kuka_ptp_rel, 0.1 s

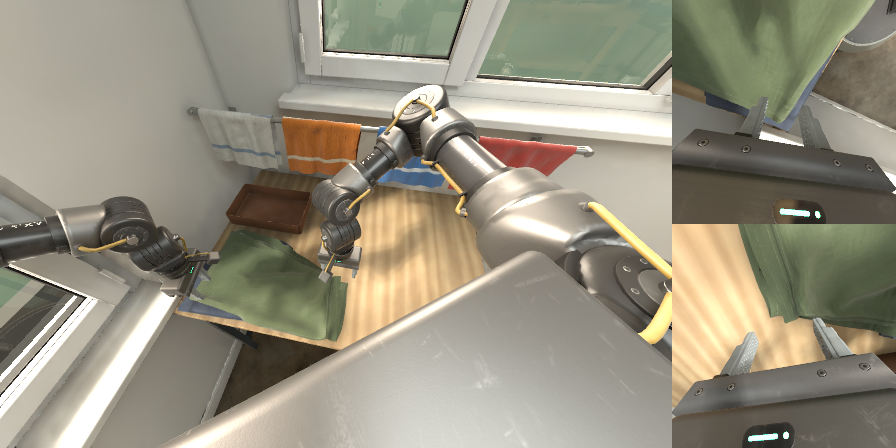R joints 88 21 -122 121 -62 -17 42, 385 -167 98, 0 0 -100, 59 81 0, 77. L joints 91 25 -119 100 -62 -4 49, 497 207 113, 0 0 -100, -91 41 0, 44. Torso joints 795. Base. Head -25 53. Camera 118 -31 723, 55 -26 -79, -42 -91 0

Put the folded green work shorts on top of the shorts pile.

R: PTP_REL {A1 -0.08, A2 -0.18, A3 0.01, A4 -0.04, A5 -0.02, A6 -0.07, A7 0.15}
L: PTP_REL {A1 -0.04, A2 -0.34, A3 0.55, A4 1.20, A5 -0.57, A6 -0.53, A7 3.21}
